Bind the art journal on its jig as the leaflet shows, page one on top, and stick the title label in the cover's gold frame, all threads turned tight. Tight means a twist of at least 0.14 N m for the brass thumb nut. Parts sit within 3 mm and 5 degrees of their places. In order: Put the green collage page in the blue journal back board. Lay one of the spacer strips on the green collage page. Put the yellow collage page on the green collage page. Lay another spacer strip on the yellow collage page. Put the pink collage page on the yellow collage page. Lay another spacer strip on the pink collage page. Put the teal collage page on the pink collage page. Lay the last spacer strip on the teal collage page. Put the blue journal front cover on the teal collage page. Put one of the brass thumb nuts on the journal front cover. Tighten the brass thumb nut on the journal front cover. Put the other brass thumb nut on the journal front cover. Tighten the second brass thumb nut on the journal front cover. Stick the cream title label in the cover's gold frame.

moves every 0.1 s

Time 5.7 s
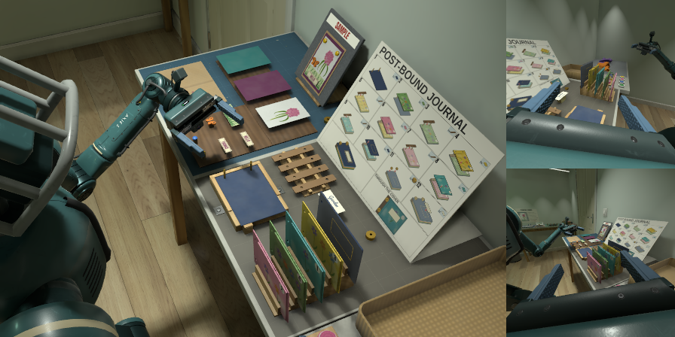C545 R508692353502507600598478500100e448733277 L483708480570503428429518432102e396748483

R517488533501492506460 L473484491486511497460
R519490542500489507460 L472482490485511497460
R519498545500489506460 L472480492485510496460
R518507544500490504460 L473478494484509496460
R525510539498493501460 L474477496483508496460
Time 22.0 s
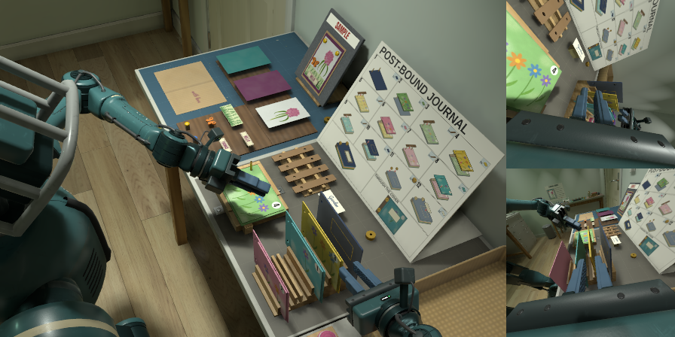C545 R546714399463531588592496540018e503718315 L509724455591538482529413461013e403705513

L522502522518512519500
L525505524519510520500
L526506525520509520500
L526506526520509520500
L525506526520509520500
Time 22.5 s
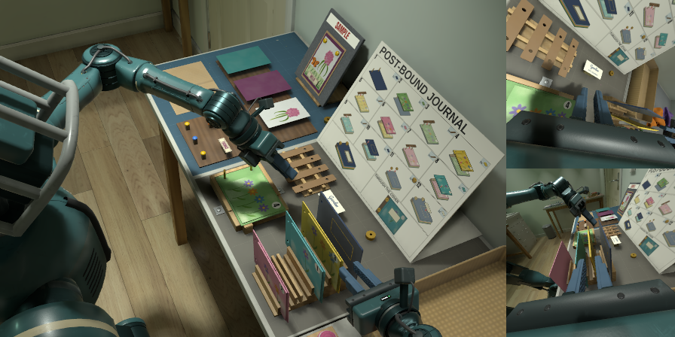C545 R546714399463531588592496540018e504718315 L524726469564575488544450426013e420686511

L526505526520508519500
L526505527520508519500
L525506528520508519500
L522511524517507517500
L518517520514505513500
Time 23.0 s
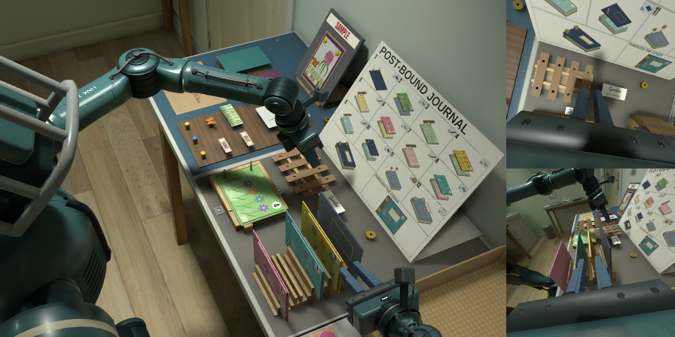C545 R546714399463531588592496540018e504718315 L537731482535593509542493409013e443679496

L511519512509503507500
L504517506504501503500
L501509502
hold
hold
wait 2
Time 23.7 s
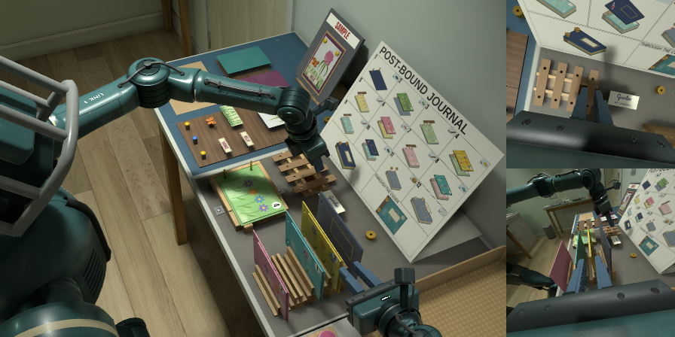C545 R546714399463531588592496540018e504718315 L539737485531594513540500408013e448681491

hold
hold
L499508499500500500515
L499517498
L499521498500500499500
L500520498
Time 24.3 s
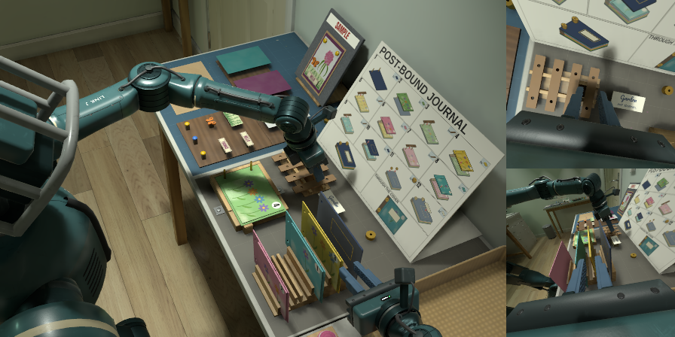C545 R546714399463531588592496540018e504718315 L538743484532594513540499409028e448684491

L500519499499500500500e500505499
Re500503503 L500516499e501504499
L500512500
L499510500
L500505500
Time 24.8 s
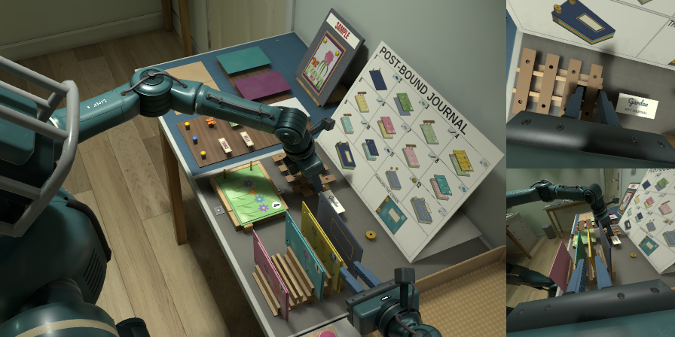C545 R546714399463531588592496540018e503719316 L538750484531594513540499409028e448687491

hold
hold
hold
L500499500500500500472
hold
hold
